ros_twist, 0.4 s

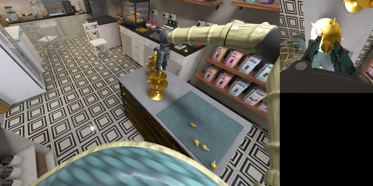R 822 146 1169, 0 0 -100, 77 -64 0, 39. Base. Camera 123 30 1643, 62 26 -74, 39 -92 0

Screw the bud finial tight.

twist: {linear: {x: 0.001, y: 0.001, z: -0.002}, angular: {x: -0.01, y: 0.00, z: 1.96}}
gripper: {position: 0.039}
cmd_vel: {linear: {x: 0.000, y: 0.000}, angular: {z: 0.000}}
